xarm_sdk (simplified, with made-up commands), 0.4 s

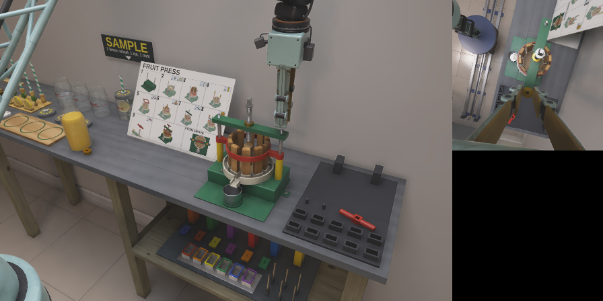R 770 -301 269, 0 0 -100, 99 13 0, 29. Camera -55 -586 737, 72 41 -56, 48 -88 -2
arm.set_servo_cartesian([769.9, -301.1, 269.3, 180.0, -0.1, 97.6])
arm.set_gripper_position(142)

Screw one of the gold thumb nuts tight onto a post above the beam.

arm.set_servo_cartesian([770.7, -300.5, 263.9, 179.9, -0.1, 97.5])
arm.set_gripper_position(121)
